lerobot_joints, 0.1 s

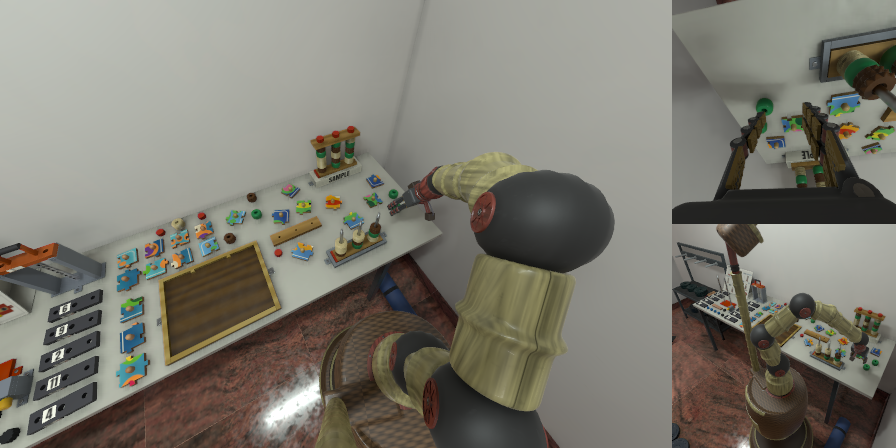R joints 25 -16 59 91 30 31 -60, 552 -162 122, 40 9 -91, -20 98 1, 60. Torso joints 88. Base. Head -9 56. Camera 44 179 828, 55 -9 -83, -16 -99 0
{"j1.pos": 24.7, "j2.pos": -15.7, "j3.pos": 58.6, "j4.pos": 90.6, "j5.pos": 29.8, "j6.pos": 30.5, "j7.pos": -60.1, "grip.pos": 46, "t1.pos": 88.4, "forward.pos": 0.0, "left.pos": 0.0, "turn_left.pos": 0.0, "pan.pos": -9.1, "tilt.pos": 56.0}

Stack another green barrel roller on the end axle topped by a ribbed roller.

{"j1.pos": 24.5, "j2.pos": -8.4, "j3.pos": 57.9, "j4.pos": 83.9, "j5.pos": 29.8, "j6.pos": 28.7, "j7.pos": -58.3, "grip.pos": 46, "t1.pos": 88.4, "forward.pos": 0.0, "left.pos": 0.1, "turn_left.pos": 0.0, "pan.pos": -9.1, "tilt.pos": 56.0}
